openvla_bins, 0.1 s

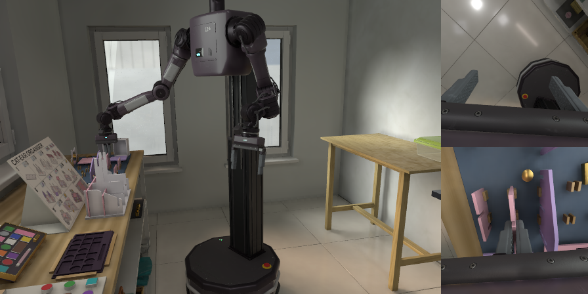R -627 48 1793, 3 97 22, -98 7 -17, 4. L 98 80 1197, -8 99 9, -77 -12 63, 110. Base. Camera 1251, -3 -97 -22

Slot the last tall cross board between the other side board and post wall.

128 120 126 128 128 128 0 128 128 128 128 128 128 255 128 128 128
